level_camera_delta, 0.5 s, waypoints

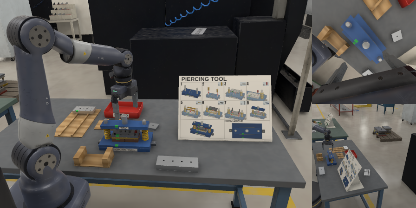R -143 458 909, -1 100 0, 53 1 85, 110. Base. Camera 650, -2 43 90, 100 4 0

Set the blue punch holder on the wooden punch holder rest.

R483539536500451500471
